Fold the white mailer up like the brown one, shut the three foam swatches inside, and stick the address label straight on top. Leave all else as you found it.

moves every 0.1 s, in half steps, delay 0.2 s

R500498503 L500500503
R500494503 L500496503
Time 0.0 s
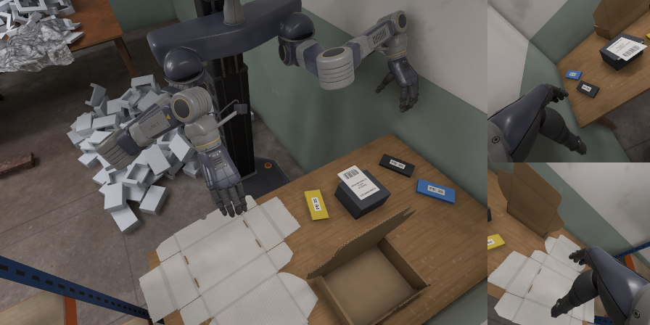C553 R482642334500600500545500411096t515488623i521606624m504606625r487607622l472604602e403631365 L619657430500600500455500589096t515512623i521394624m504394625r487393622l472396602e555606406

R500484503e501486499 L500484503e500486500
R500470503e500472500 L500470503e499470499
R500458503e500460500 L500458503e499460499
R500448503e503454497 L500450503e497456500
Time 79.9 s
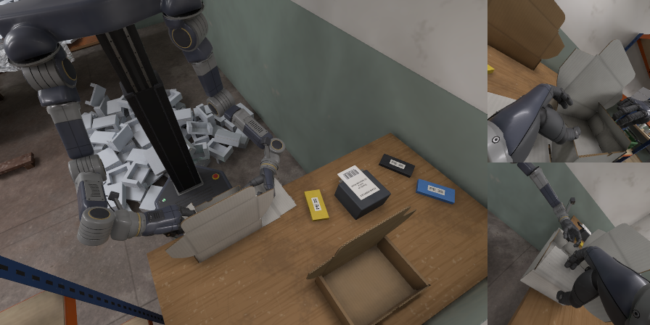C553 R442678326525597500585479548052t515513625i523578625m507582625r490540566l478539559e365657366 L489686350419514443444512582046t516484625i524423625m506422625r490460566l479461560e464670455

R507522505i500504500
R503510500496500498500
R501504499i501503500 Lt483500497
hold
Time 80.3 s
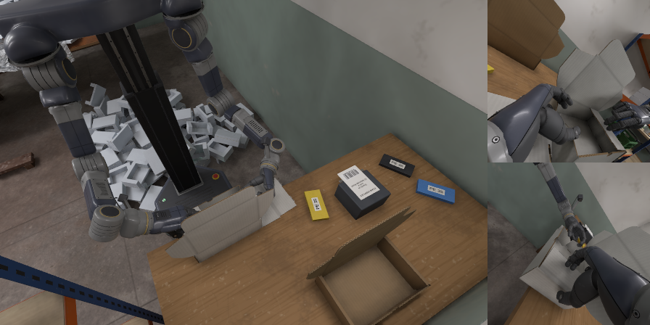C553 R444684327528596493583479552053t515513625i523580625m506580625r490540566l478539559e364660370 L489686350419514443444512582046t516484624i524423625m506422625r490460566l479461560e464670455

R500502500
R503512503493500495500i501501500 Lt483501498
R505522506485500489500
R505528509481500488500i500500501 Lm499501500
R507530507479500489500i500499501
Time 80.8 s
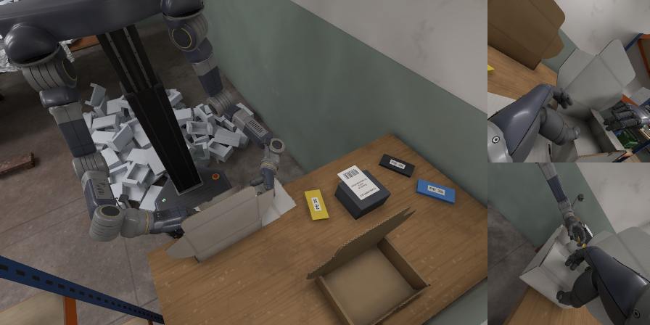C553 R445685327530595490583479552053t515513625i524582625m506580625r490540566l478539559e364661372 L489686349419514443444512582046t516484624i524423625m506423625r490460566l479461560e464670455

R507530505479500492500
R506526503482500495500t500502500i500499500
R504516502489500497500t501509499i500497499m500496499r500500499l501501499
Rt501510499r500500498l501501498
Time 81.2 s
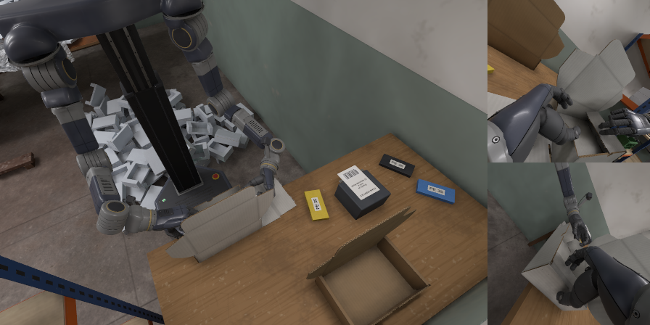C553 R446690328538590477581480555055t515511625i524583626m506580625r490540566l478539559e361665379 L489686350419514443444512582046t516484624i524423625m506422625r490460566l479461560e464670455

Ri500498500r500500497
R503504500t501510499i499497500m500499500r500500497l500500498
Rt501510499i499496500m500499500r500500497l500500498 Lt483501498m499502500
R503504497499500501500t501511499i499495500r500501498
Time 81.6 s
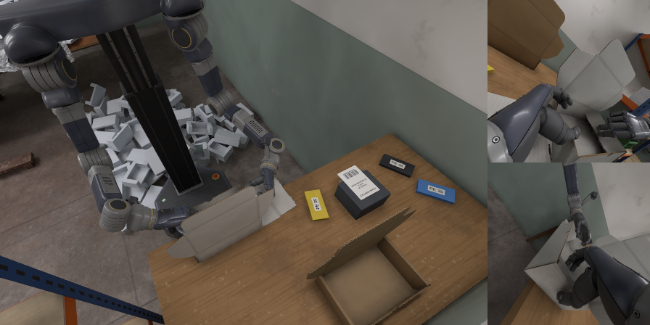C553 R446691328540588472581481556052t514513624i524583625m506577624r490540564l479539558e361666382 L489686350419514443444512582046t516484624i524423625m506422625r490460566l479461560e464670455

R502506496496502501500t501512499i500494500m500498500
R500508497494504503500t502514499i500492500m500496500
R500508497493504504500t501514498i500491499m500496499l500501499
R500510497493502504500t502515498i499490499m500496499r500500499
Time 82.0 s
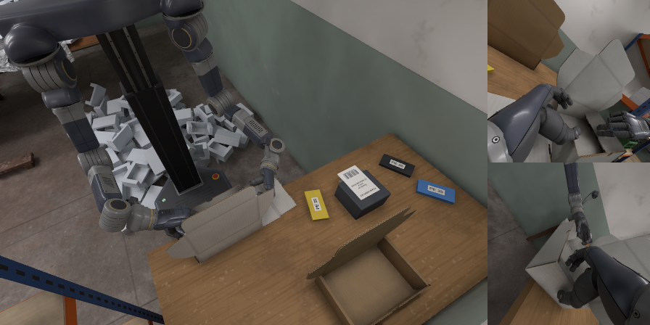C553 R446692327539587471581482556049t514515624i523582625m506576624r490541561l479540556e360666382 L489686350419514443444512582046t516484624i524423625m506423625r490460566l479461560e464670455

R501510499493502504500t502516498i499490499m500495499
R500510500493504504500t502516498i499490499m500495500
R500510500494504503500t502516497i499491499m500495500 Lm500501500
R503510500496502504500t502518496i500490498m500494499r500500499l500500499
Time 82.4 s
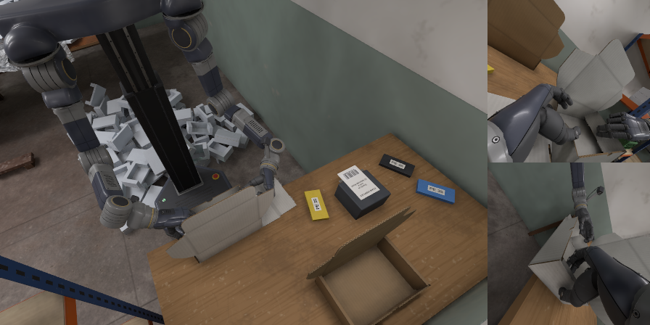C553 R445693326536587465583488554038t514521624i523577625m506571623r490541561l478540555e360667384 L489686350419514442444512582046t516484624i524423625m506423625r490460566l479461560e464670455

R503508500497502506500t503519496i500490498m500493498
R503506500497504506500t504519496m500493498r500501499 Lm499501500
R503506500498504504500t504520495i499492499m500494498 Lt483500499
R503506500500502503500t504520494i499492499m499493498r500501499
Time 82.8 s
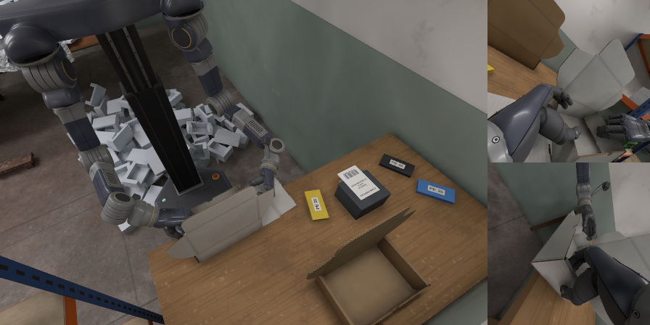C553 R444694325532586460585493552026t514526623i523569624m506565623r490541560l478540554e359667385 L489686350419514443444512582046t516484624i524423625m507423625r490460566l479461560e464670455

R503506500501498501500t504521494i499492499m499493498l501500499
R500504500506494495500t504521493i499492498m499492497
R499502499508492488500t505522493i499493498m500492498 Lt483499497
R497502500508490485500t505522492i499493498m500491497r499500499l500501499 Lm499501499
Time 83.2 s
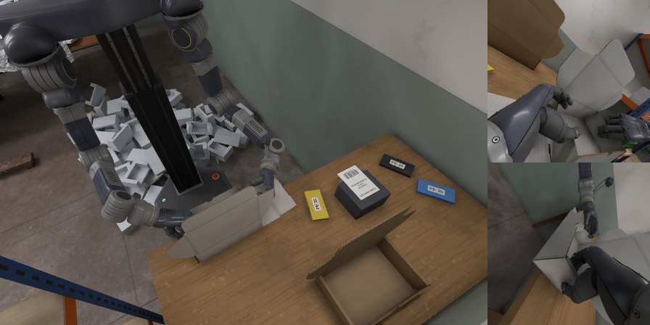C553 R443694325529586458586495551015t514532622i523563624m506561622r490542559l478540554e359667385 L489686350419514443444512582047t516485625i524423625m507423626r490460566l479461560e464670455

R499500501509488483500t504521492i500494498m500491496
R499500501511488485500t504522492i500494499m500489496
R499500501511490485500t505522491i500494499m499489495r500501499
R499500501509490483500t505523491i499492498m499487494l500500499
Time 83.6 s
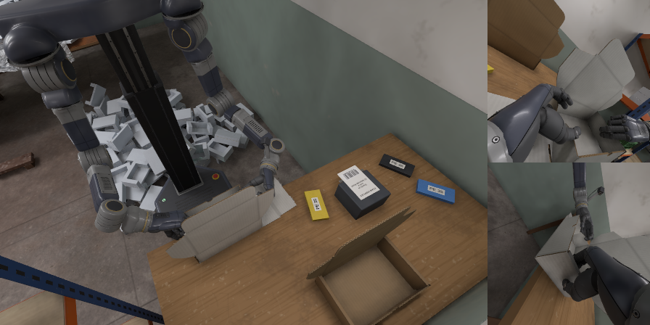C553 R442694324540585465581484556005t514538622i522558623m506557622r490542558l479541553e359667384 L489686349419514443444512582046t516484625i524423625m506423625r490460566l479461560e464670455

R499500501508490485500t505525489i498490496m499484492
R501500501506492492500t505526489i498489496m499483491r500500499 Lt483499497
R503500503503496497500t505526488m498482490 Lm499500500
Ri498488495m496482489r500500499 Lm499500501
